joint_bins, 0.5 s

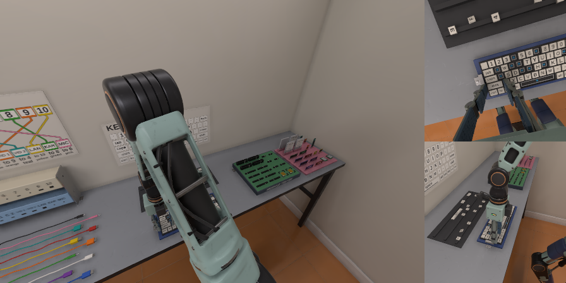R joints -10 32 -5 124 6 25 9, 418 33 40, -1 0 -100, -17 -99 0, 45. Torso joints 361. Camera -7 84 716, 68 -47 -56, -57 -82 0

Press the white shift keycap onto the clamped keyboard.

127 125 127 128 127 132 129 32 128
